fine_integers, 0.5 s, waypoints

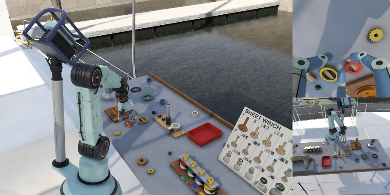R 288 59 78, 13 -8 -99, 1 100 -8, 38, tips 0 -27 147, 23 14 147, -23 13 146. Base. Camera -633 -838 941, 67 56 -49, 61 -79 -5
28843,5862,7823,33,30043,-1192,3783,0,-2735,14688,2300,1368,14666,-2301,1341,14640,0,0,0

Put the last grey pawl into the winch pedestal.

26551,-12586,6650,3080,30738,-603,3822,0,-2732,14692,2293,1389,14665,-2312,1343,14635,12,-4,-3
